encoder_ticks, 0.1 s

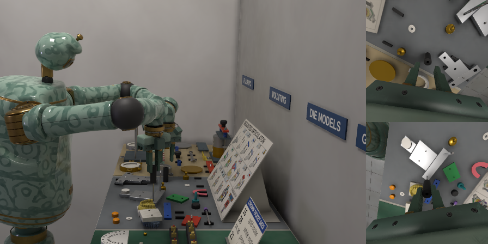R joints 110 22 -99 104 -111 98 -74, 447 -49 986, 0 2 -100, 83 56 1, 21. L joints 104 43 -100 102 -118 100 -45, 500 205 948, 0 0 -100, -96 -29 0, 35. Torso joints 294. Base. Camera 441 -1476 1426, 7 98 -19, 100 -7 3
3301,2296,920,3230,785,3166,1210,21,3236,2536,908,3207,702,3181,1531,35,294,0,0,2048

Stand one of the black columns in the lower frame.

3282,2295,908,3230,772,3150,1220,11,3236,2535,908,3206,702,3181,1532,35,294,0,0,2048
